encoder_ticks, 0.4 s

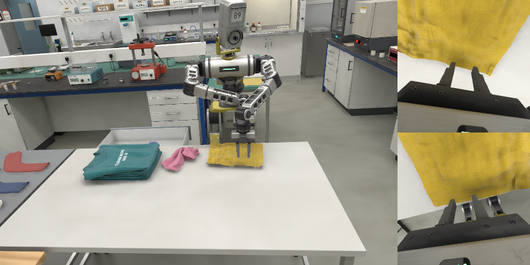R joints 85 0 -104 81 87 -76 86, 403 70 858, 0 0 -100, -6 -100 0, 38. L joints 87 3 -114 44 -78 66 37, 598 57 859, 12 -1 -99, 6 100 -1, 39. Torso joints 417. Base. Camera 1835 15 1571, -90 -12 -42, -9 99 -8
3014,2047,866,2972,3037,1187,3021,38,3043,2080,756,2548,1157,2801,2471,39,417,0,0,2048

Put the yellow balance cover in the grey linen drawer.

2964,2035,840,2936,2999,1222,3029,38,2988,2051,749,2483,1146,2772,2437,39,418,0,0,2048
